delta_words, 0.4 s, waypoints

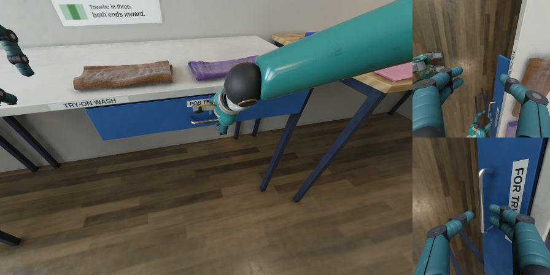R 33 308 419, -15 77 63, -17 -64 75, 26, tips 0 -22 146, 12 21 147, -12 21 147. L -322 118 264, -3 99 14, -19 -14 97, 65, tips 0 42 145, 12 -41 147, -12 -41 146. Base. Head -12 43. Camera 1048, 0 68 73, 100 0 0

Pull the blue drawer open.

R left 7 down 30 away 23 close 1t500500500i500500500m500500500 L open 1t500501500i500500500m500500500 B500500500
